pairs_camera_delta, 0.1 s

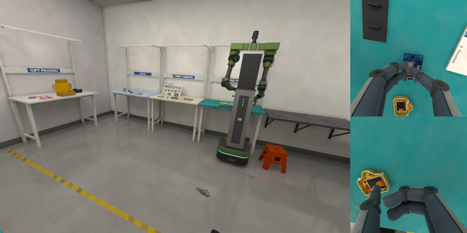R 1294 -168 2462, -19 93 32, 93 28 -24, 31, tips 0 -70 149, 12 -22 97, -12 -22 97. L 1042 -233 2518, -12 94 32, 21 -29 93, 3, tips 0 10 146, 12 -10 147, -12 -10 147. Base. Camera 1369, 5 -95 -31

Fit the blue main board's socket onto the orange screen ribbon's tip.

R: position x=+5 y=+1 z=-1 rotation rx=+0.5 ry=-1.3 rz=+3.9 grip=+1 thumb thumb_x=+0 thumb_y=-1 thumb_z=+0 index index_x=+0 index_y=+0 index_z=+0 middle middle_x=+0 middle_y=+0 middle_z=+0 | L: position x=+67 y=-1 z=+2 rotation rx=+0.3 ry=-2.5 rz=+1.4 grip=-3 thumb thumb_x=+0 thumb_y=-22 thumb_z=-12 index index_x=+0 index_y=+17 index_z=-8 middle middle_x=+0 middle_y=+18 middle_z=-9 | base forward=+0 left=+0 turn_left=+0.0
